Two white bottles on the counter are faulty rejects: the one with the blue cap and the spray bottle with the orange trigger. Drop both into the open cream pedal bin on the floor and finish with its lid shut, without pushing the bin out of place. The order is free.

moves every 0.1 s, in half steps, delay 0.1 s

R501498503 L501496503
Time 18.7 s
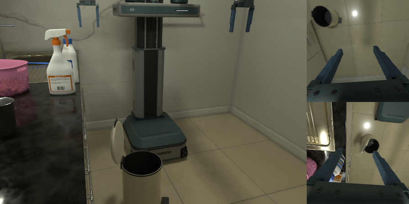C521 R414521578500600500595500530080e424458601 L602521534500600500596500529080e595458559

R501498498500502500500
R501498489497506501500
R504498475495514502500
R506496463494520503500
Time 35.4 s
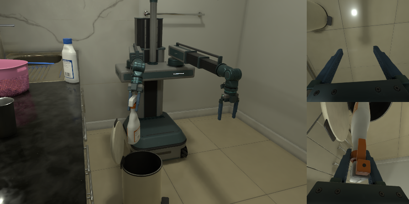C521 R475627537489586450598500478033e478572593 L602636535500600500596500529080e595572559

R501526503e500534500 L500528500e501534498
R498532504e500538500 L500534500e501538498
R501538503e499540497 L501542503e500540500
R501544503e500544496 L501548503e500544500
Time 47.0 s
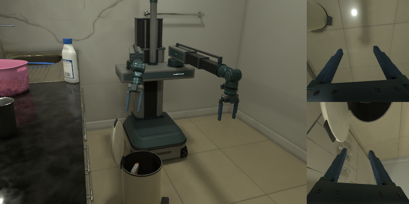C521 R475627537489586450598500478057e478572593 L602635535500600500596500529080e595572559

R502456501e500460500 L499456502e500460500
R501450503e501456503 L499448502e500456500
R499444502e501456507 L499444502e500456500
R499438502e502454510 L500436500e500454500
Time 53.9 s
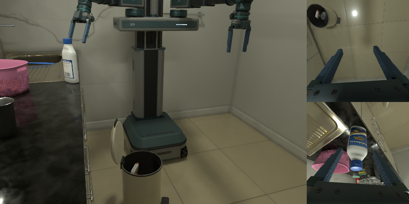C521 R405537543482589457592499460080e426481594 L602544534500600500596500529080e596481559

R478496456
R478496456
R481496463499500502500
R486496472
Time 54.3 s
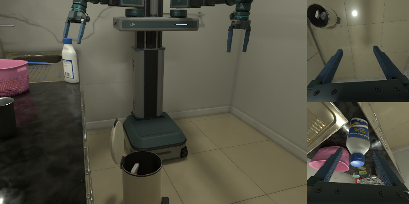C521 R401537534482589457592499461080e421481585 L602544534500600500596500529080e596481559

R492496482
R495496488
hold
R500496500500500500460
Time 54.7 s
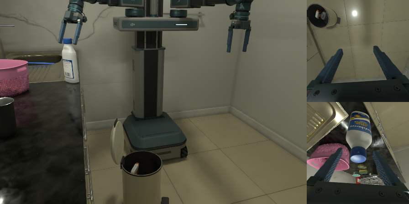C521 R399537529481588457592500460080e420481580 L602544534500600500596500529080e596481559

R501496503500500500460
R501496503500500500460
hold
R501496503500500500460
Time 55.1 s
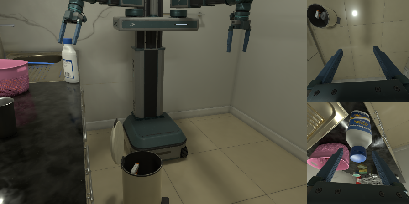C521 R399537529481588457592500460068e419481580 L602544534500600500596500529080e596481559

R501496503500500500460
R501496503500500500460
R499496502500500500460
hold
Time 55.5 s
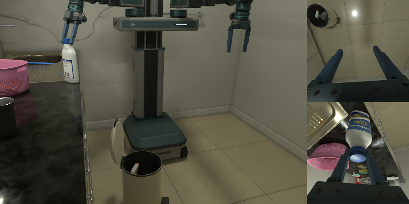C521 R399537529481588457592500461039e420481580 L602544534500600500596500529080e596481559

hold
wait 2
R501492503 L501492503
R501478503e500482500 L501478503e500482500
R501462503e500468500 L500464504e500468500
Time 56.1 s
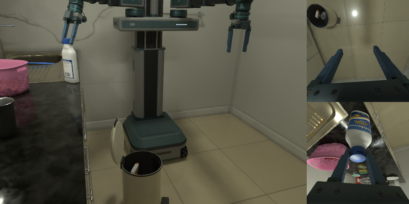C521 R399537529482589457592500461039e419481580 L602544534500600500596500529080e596481559

R503456504e500462500 L500456504e500462500
R502460505e503468504 L501464503e500468500
R503476504
hold
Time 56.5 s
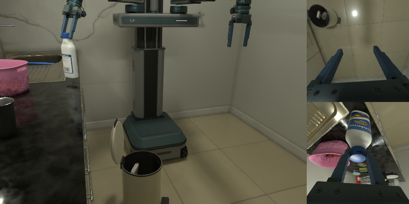C521 R399530529482589457592500461039e419474580 L602537534500600500596500529080e595474559

hold
R514492503
R532492504500498500500
R556492505500494500500 L503496504
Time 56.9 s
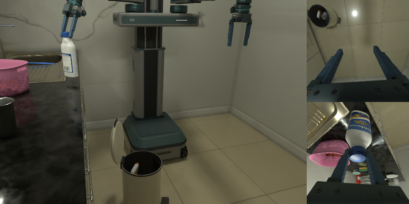C521 R399529529481588457592500460039e420474580 L602537534500600500596500529080e595474559

R579492506500490500500
R599492506500490500500
R611494505501488498500
R617494506501486498500
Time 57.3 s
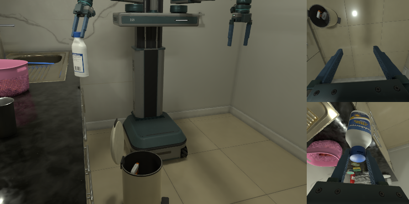C521 R415529530483588456594500466039e432474582 L602537534500600500596500529080e596474559

R619494507501488498500
R617492506500488500500
R617492506500486500500
R617494506500486500500
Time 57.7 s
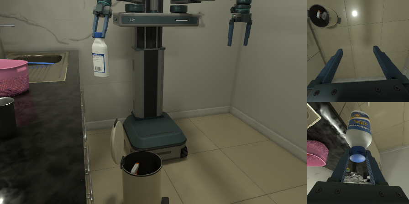C521 R439529531488588455597500474039e450474585 L602537534500600500596500529080e595474559

R617494506501488498500
R615494505501488498500
R616494508500488500500
R616494508500488500500
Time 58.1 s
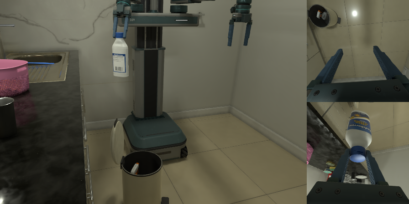C521 R464529532492588454599500483039e468474587 L602537534500600500596500529080e596474559

R614494507500486500500
R602494505501488498500
R587494503501490498500
R562494504500494500500
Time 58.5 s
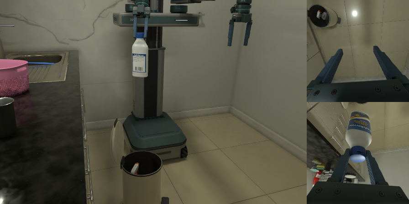C521 R488529534496588453600500492039e485474588 L602537534500600500596500529080e596474559

R541492504500496500500
R518494505
R505494503
hold
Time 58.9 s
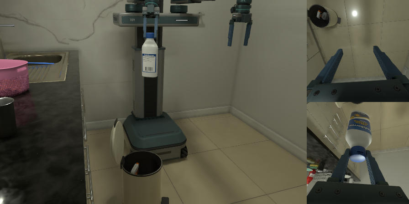C521 R498529534498588453600500496039e492474588 L602537534500600500596500529080e596474559

hold
hold
R500496504 L499500502
R500502504e500510500 L499506502e501510498
R500512504e500518500 L499514502e501518498
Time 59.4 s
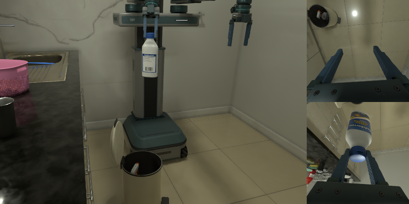C521 R498529534498588453600500495039e492474588 L602537534500600500596500529080e596474559

R499520502e500526500 L499522502e500526500
R499526502e500532500 L499528502e500532500
R500532504e500538500 L501534503e500538500
R500536504e500542500 L500540504e500542500
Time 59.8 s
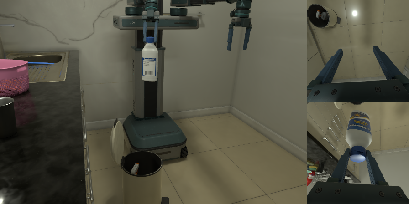C521 R498535534498588453600500496039e492478588 L602543534500600500596500529080e595478559

R501542503e500544496 L500546504e500544500
R499548502e500546491 L499552502e501546498
R498552504e500546491 L499556502e501546498
R500550504e501546494 L499556502e501546498
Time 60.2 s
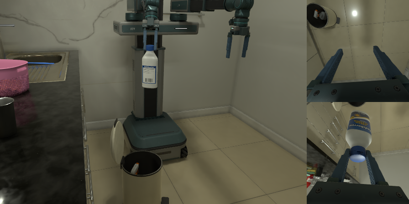C521 R498545534498589454600500496039e492488587 L602552534500600500596500529080e595488559

R500550504e502544496 L499556502e501544498
R501546503e501544498 L501554503e501544498
R499548502e501544498 L501556503e501544498
R501548503e501544498 L501554503e501544498
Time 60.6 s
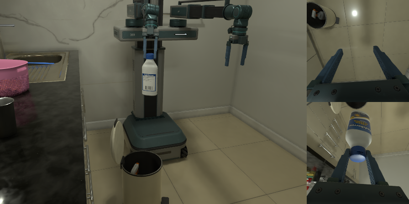C521 R498555534498589454600500496039e492498587 L602562534500600500596500529080e595498559

R500548504e501544498 L499554502e501544498
R500548504e500544500 L499554502e501544498
R498548504e501544498 L499554502e501544498
R499548502e499544497 L499554502e501544498
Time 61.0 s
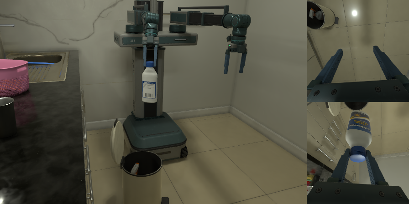C521 R498565534498589455600500496039e492508587 L602572534500600500596500529080e595508559

R501550503e501546498 L499556502e501546498
R501550503e501544498 L501556503e500544500
R501546503e500544500 L501554503e500544500
R499546502e500546500 L501554503e501546498
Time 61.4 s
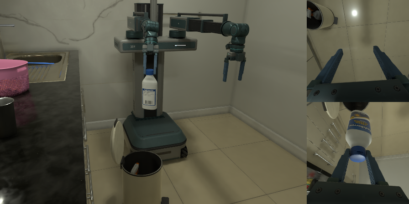C521 R498575534498589455600500496039e492518587 L602582534500600500596500529080e595518559

R500548504e501544498 L499554502e501544498
R500550504e499544497 L499554502e501544498
R501548503e499544497 L499554502e501544498
R499548502e499544497 L499554502e500544500
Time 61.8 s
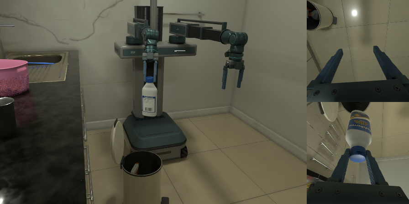C521 R498584534498589455600500496039e492528587 L602591534500600500596500529080e595528559

R499548502e501546498 L499556502e501546498
R498548504e501546498 L501554503e501546498
R501546503e500544500 L501554503e501544498
R501548503e501544498 L501554503e501544498
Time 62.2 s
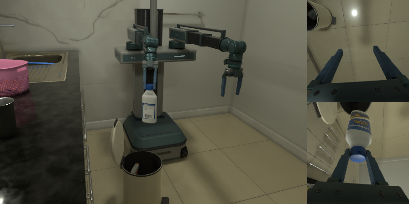C521 R497595534498589455600500495039e492538587 L602602534500600500596500529080e595538559

R501546503e501544498 L499552502e501544498
R498546504e500544500 L499554502e501544498
R498550504e499546497 L499556502e501546498
R501548503e499546497 L500554500e501546498
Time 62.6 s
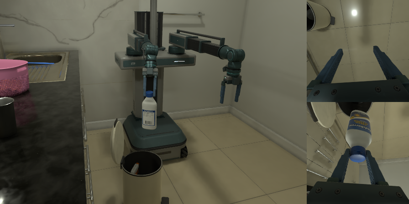C521 R497605534498589454600500496039e492548587 L602612535500600500596500529080e595548559

R501546503e501544498 L500552500e501544498
R501546503e500544500 L499552502e500544500
R499548502e499544497 L501554503e500544500
R499546502e501544498 L501552503e500544500
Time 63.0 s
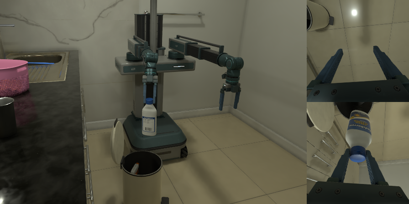C521 R498615534498589454600500496039e492558587 L602622534500600500596500529080e595558559

R499540502e500546504 L501546503e500546500
R501532503e501542507 L499538502e500542500
R501524503e500532504 L499528502e501532498
R501514503e499522502 L499516502e501522498
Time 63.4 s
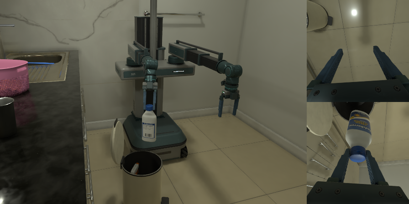C521 R498624534498588453600500495039e492568588 L602632534500600500596500529080e595568559

R501506503e499512497 L499508502e501512498
Re499506497 Le501506498
hold
R499494502
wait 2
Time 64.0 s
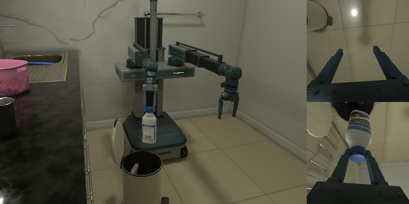C521 R498626534498588453600500496039e492571588 L602634535500600500596500529080e595571559

hold
R501498503 L500500500
R501504503e501510503 L500506500e501510498
R499510502e499518502 L501514503e500518500
R499516502e499524502 L501520503e500524500
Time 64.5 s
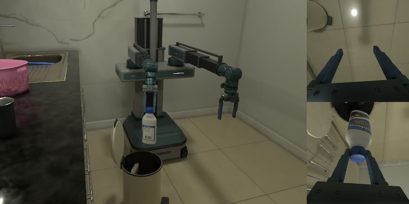C521 R498627534498588453600500495039e492571588 L602635534500600500596500529080e595571559

R498524504e499530502 L499526502e500530500
R501532503e500536500 L500534500e501536498
R501538503e500542500 L499540502e500542500
R501542503e501544498 L501546503e500544500
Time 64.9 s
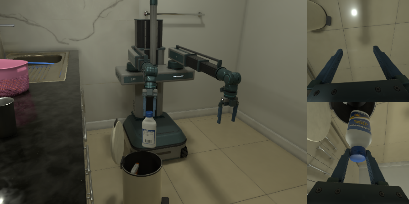C521 R498634534498588453600500496039e492577588 L602642534500600500596500529080e595577559

R499548502e500544496 L499550502e500544500
R499552502e500544491 L500554500e501544498
R499550502e500544496 L500554500e501544498
R501548503e501544498 L499554502e500544500
